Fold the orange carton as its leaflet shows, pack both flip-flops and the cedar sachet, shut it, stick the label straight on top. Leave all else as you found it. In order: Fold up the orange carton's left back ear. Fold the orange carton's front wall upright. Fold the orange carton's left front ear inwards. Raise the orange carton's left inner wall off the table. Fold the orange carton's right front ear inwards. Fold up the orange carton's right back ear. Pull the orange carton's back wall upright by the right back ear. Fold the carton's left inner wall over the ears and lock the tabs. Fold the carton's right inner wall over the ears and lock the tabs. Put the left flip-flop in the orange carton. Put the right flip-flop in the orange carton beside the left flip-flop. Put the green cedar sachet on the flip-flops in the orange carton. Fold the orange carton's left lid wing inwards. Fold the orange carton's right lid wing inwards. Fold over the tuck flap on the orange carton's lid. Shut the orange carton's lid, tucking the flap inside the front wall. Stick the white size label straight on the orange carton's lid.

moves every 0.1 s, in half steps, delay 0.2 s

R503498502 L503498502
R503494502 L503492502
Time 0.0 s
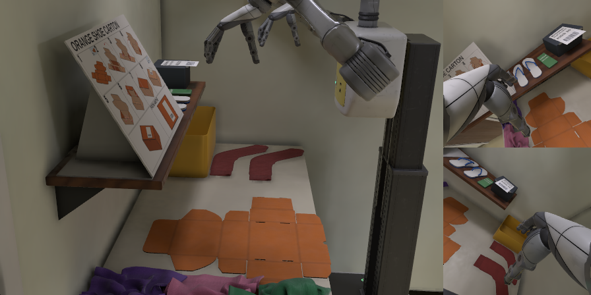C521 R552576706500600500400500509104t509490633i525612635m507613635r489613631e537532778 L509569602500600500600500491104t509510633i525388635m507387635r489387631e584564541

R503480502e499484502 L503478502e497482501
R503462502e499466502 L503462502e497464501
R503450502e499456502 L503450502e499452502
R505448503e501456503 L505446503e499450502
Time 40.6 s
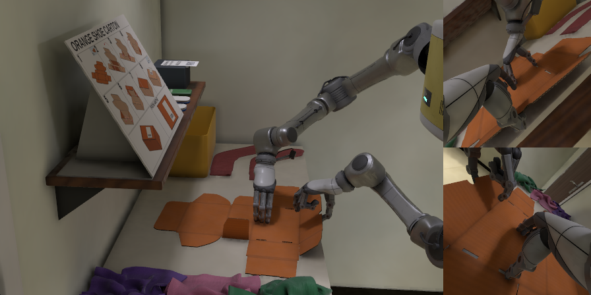C521 R539697628498600499484498401094t510497635i525609635m506606635r489609631e606620705 L569687606479597507592523468040t513488628i516411629m507453580r490456571e636661515

Rt500497499m505505502 L490484500t500498499
Rm505506502 L489482502
Rt499496499 L487482501t500497499
R514536505m505507502 L486482500
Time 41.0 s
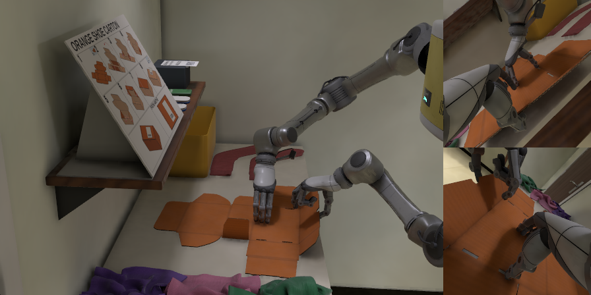C521 R539697628497600499484498401095t510496634i525609635m506606635r489609631e606620705 L567685607479597507592523468040t513488628i516411629m507453580r490456571e635661516

R512536503t499495499 L484480499t500497500
R511536502506498494500m505508502 L479480498t500498500e476496500
R509534504t499494499 L476482496
R508534503507498493500t499493498m504509501 L473484494
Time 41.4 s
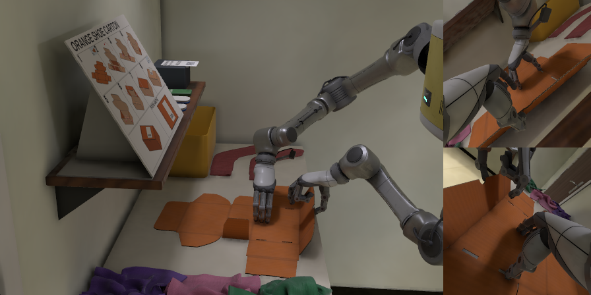C521 R539697628498600499484498401095t510497634i525609635m507606635r489609631e606620705 L564682607479597508592523468040t513488628i516411629m507453580r490456571e633661517

R507534504507498493500 L470486491
Rt499491498m503510501 L463488490
L459492489
Rt499490497m502510501 L456498490
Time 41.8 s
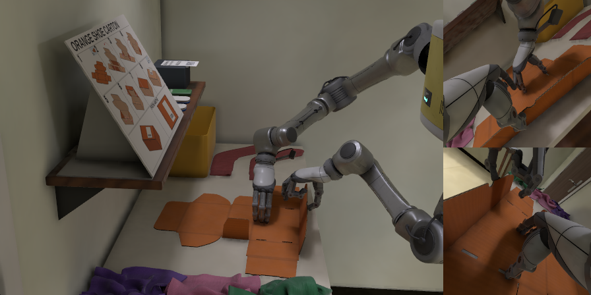C521 R538697628498600499482498402095t510497634i525609635m508607635r489609631e606621704 L559678606479597507592523468039t513487628i516411629m507453580r490456571e628660517

Rt499489497m501511501 L456504490
L456510490e472492488
Rt498488497m501512501 L457514488
Rm501513500 L458520491
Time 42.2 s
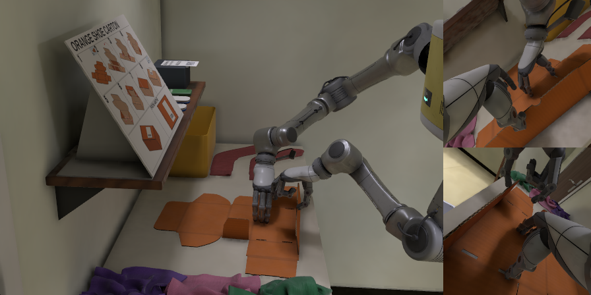C521 R538697628498600499482498402095t510497634i525609635m508606635r489609631e606621704 L550678605479597507592522468039t513487628i516411629m507453580r490456571e623658517

R507534504506498494500t498487496m500513500 L461524493
Rm500514500 L466526496
Rt498486495m500515500 L474528499
Rm499515500 L484520502
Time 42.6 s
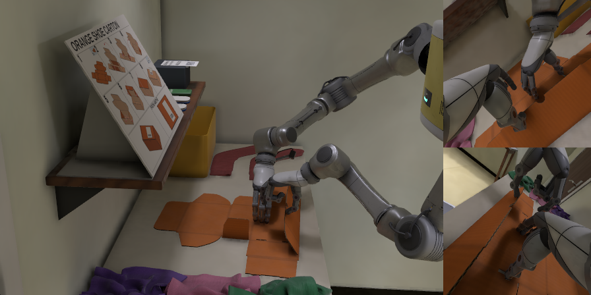C521 R538697628498600498483498402095t510496634i525609635m508606635r489609631e606621704 L542682603479598507592522468039t513487628i516411629m507453580r490456571e617656517

Rm499516500
Rt498486496
Rm498517499
Rt498485496 L501498498
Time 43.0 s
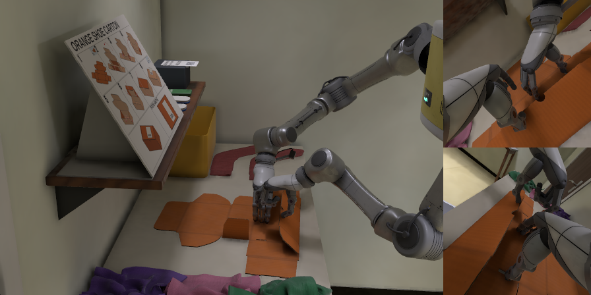C521 R538697628498600498483498401096t510495634i525609635m508606636r489609631e606621704 L540684604479598507592522468039t513487627i516411629m507453580r490456571e617656517

L517470492
R507532507 L538442487
L566444489e527508485
Rt498486495m499506501 L590466496e544514484
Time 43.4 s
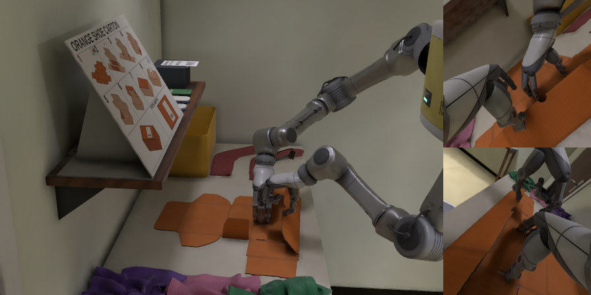C521 R538697628499600499483499401101t509494634i525609635m506614635r489609631e606621704 L542680602479597507592522468039t513487628i516411629m507453580r490456571e617656516

Rm499503501 L604494500t500501500
Rt498486495m500499501 L605516506
Ri500499500m500496502 L597542510
Rm500494502 L588564513e567510487
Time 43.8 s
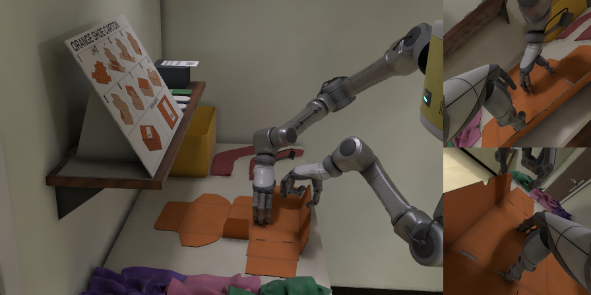C521 R538698627499600499483499401104t509493633i525609635m506620634r489609631e606621704 L560674601478597508592523468038t513486628i516411629m507453580r490456571e626659514

Rm500492503 L566582516
Rm500490503 L542586516
Rm501488503 L520570513
Rt498489496m501486502 L504550508
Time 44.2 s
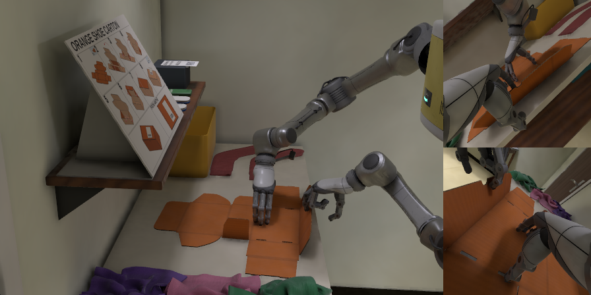C521 R538698627499600499483499401104t509492633i525608635m506619634r489609631e605621704 L576688603478597507592523468039t513487628i516411629m507453580r490456571e640662512

Ri501501500m501485502 L492528504m500500502
Rt499491497m501483502 L488510504
Rt499492498m501482503 L488502504m499500502
Rt499494498i501502500m501481502 L486500503
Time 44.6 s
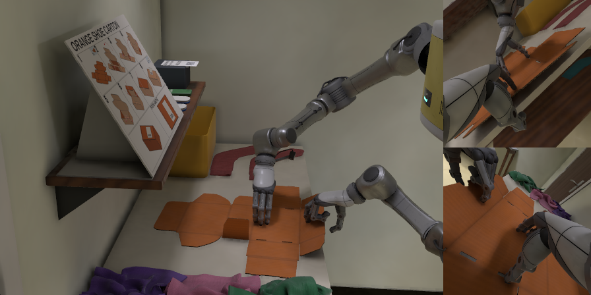C521 R538698627499600499483498401104t509491633i525607636m506617634r489609631e605621704 L577697605479597507592523468039t513487628i516411629m507453580r490456571e643662512

R511532512505496496500t499495498m501480502 L486500503e482498498
R515532513m501479502 L485498504e481498499
R517534514505496496500t500497499m501478503 L485500504e487500501
R518534512506496494500t500498499i501502499 L488500504m501500499
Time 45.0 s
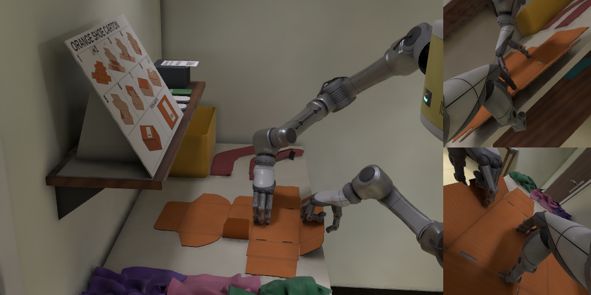C521 R538698627499600499484498401104t509491632i525608636m506614634r489609631e605621704 L574697605479597507592522468039t513487628i516411629m506453581r490456571e641662512

R518534512506496494500t500499500m501480503 L491500503
Rt500499500i500501499m502480502 L489498502
Rt500501501m502482503 L492498502
Rt500501500i499499500 L496496502
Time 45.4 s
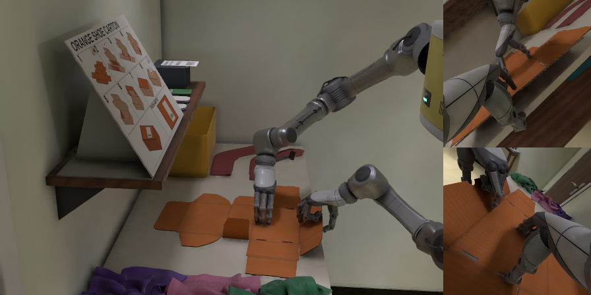C521 R539698627498600498486498401102t509491632i526610635m505608634r489609631e606621704 L572697606479597507592522468039t513487628i516411629m507453580r490456571e639662513

Rt500502500m503485503 L501494503
Rt500503501m503486503 L501492503
Rt501504501 L499492502
Rt501505501m503486503 L497490501
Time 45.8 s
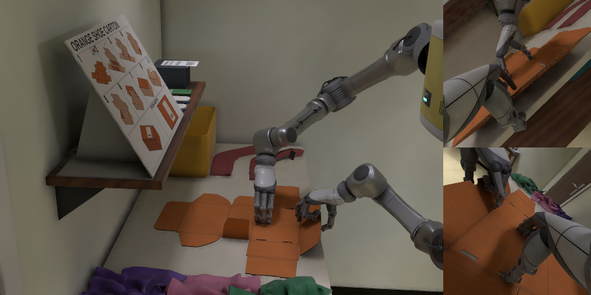C521 R539698627498600498486497401100t509492632i525609635m506607635r489609631e606621704 L571696606479597507592522468039t513487628i516411629m507453580r490456571e638662514

Rt501505501 L497490501
Rm503486503 L499490502
Rt501505502m503486503 L499490502
Rt501506502 L497490501
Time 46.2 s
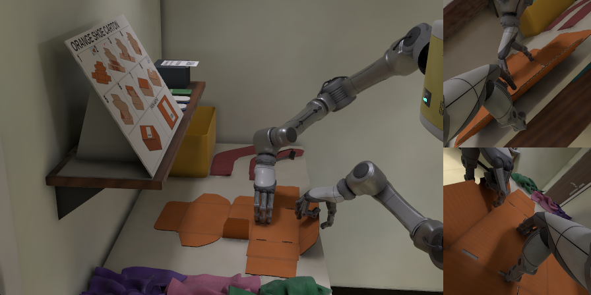C521 R539697627498600498486497401099t509493633i525609635m506608635r489609631e606621704 L570694606479597507592522468039t513487628i516411629m507453580r490456571e638662514

Rm503487503 L496490499
L497488501
L497488501
L497488501
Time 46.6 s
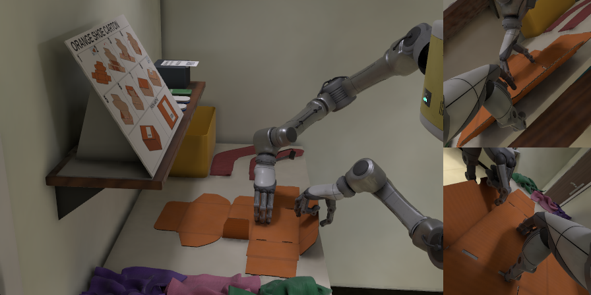C521 R539697627498600498486498401099t509493634i525609635m506608635r489609631e606621704 L570692606479597507592522468039t513487628i516411629m507453580r490456571e637662514

Rm503487503 L496490499
L494490501
Rm503488503 L494488501
L494488501
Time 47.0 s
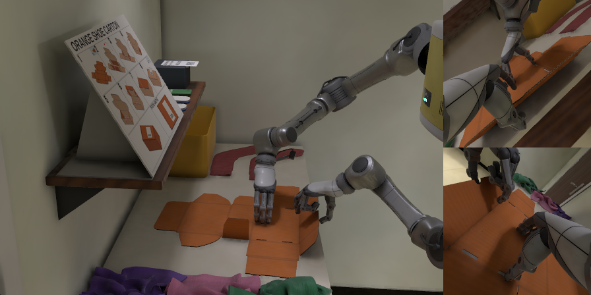C521 R539697627498600498485498401099t509494634i525609635m506608635r489609631e606621705 L569690606479597507592522468039t513487628i516411629m507453580r490456571e637661515

Rm503488502 L494488501
L493488500
L492486502e484496499
L492486502e483496500
